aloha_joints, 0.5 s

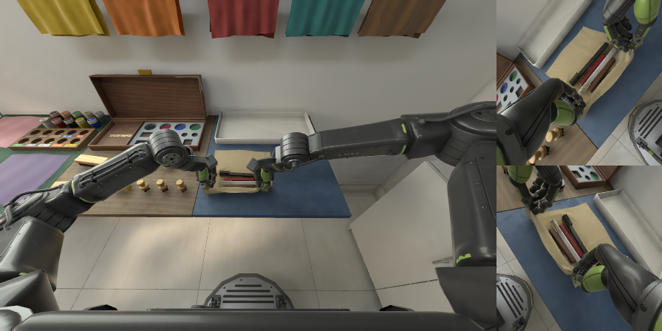R joints 99 33 -113 114 -111 53 -115, 425 -48 853, -23 0 -97, 87 44 -21, 0, tips 16 43 123, 21 56 125, 4 54 125, -12 50 122, -28 53 109. L joints 56 45 -58 119 59 -86 44, 420 137 860, -26 1 -97, -90 35 24, 0, tips 15 -50 120, 22 -55 125, 5 -54 124, -13 -52 121, -28 -53 109. Torso joints 364. Base. Head 0 49. Camera 101 1 1330, 66 0 -75, 0 -100 0
[0.977, 0.794, -1.019, 2.079, 1.037, -1.502, 0.767, 0.00, 0.015, -0.050, 0.120, 0.022, -0.055, 0.125, 0.005, -0.054, 0.124, -0.013, -0.052, 0.121, -0.028, -0.053, 0.109, 1.734, 0.578, -1.966, 1.994, -1.939, 0.924, -2.001, 0.00, 0.016, 0.043, 0.123, 0.021, 0.056, 0.125, 0.004, 0.054, 0.125, -0.012, 0.050, 0.122, -0.028, 0.053, 0.109, 0.364, 0.000, 0.000, 0.000, 0.002, 0.850]

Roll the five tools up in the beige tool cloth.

[1.047, 0.739, -1.000, 1.941, 1.146, -1.554, 0.689, 0.00, 0.017, -0.058, 0.116, 0.020, -0.046, 0.121, 0.004, -0.052, 0.123, -0.013, -0.052, 0.122, -0.028, -0.053, 0.109, 1.767, 0.550, -1.954, 1.865, -1.721, 0.932, -2.158, 0.00, 0.017, 0.054, 0.118, 0.020, 0.047, 0.122, 0.004, 0.052, 0.123, -0.012, 0.050, 0.122, -0.028, 0.053, 0.109, 0.363, 0.000, 0.000, 0.000, 0.002, 0.850]
